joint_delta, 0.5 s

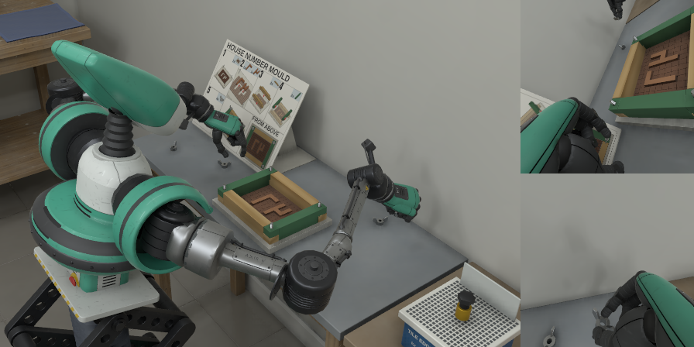R joints 80 58 -63 95 48 -65 83, 671 -284 102, 28 34 -90, 81 -59 3, 6, tips 17 31 124, 15 60 126, 7 45 65, -10 42 58, -21 41 53. L joints 73 78 -61 125 81 -47 -3, 500 194 93, 21 -4 -98, -66 73 -17, 21, tips 15 -22 124, 16 -71 125, 6 -44 74, -10 -40 66, -21 -39 59. Torso joints 182. Base. Camera -400 -1174 1089, 49 68 -55, 81 -59 0

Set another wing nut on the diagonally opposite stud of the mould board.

R498525504600620553354494t501508498i501492498m500500499r499500499l500501499 L484527498510366465743499t500499500i499500500m500500501r500500500l500500500 T501 B500500500
